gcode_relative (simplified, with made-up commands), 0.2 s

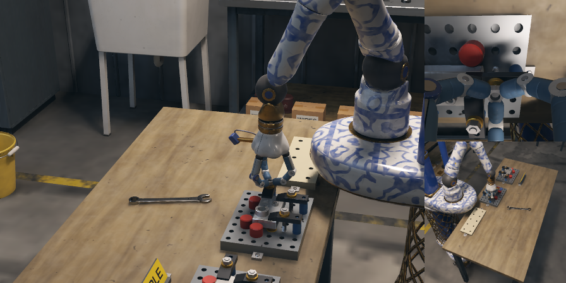R 308 200 77, 0 1 -100, -51 -86 -1, 12, tips 0 -14 131, 12 7 131, -12 8 131. Base. Camera 10 1704 944, 25 -86 -44, -96 -27 -2

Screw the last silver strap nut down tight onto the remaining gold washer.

G91 G1 X0.0 Y-0.8 Z-0.1 A0.0 B0.1 C-4.6 S14.9
M100 (thumb) 0.0 -2.5 1.0
M100 (index) 2.7 2.0 1.6
M100 (middle) -3.0 1.0 1.5
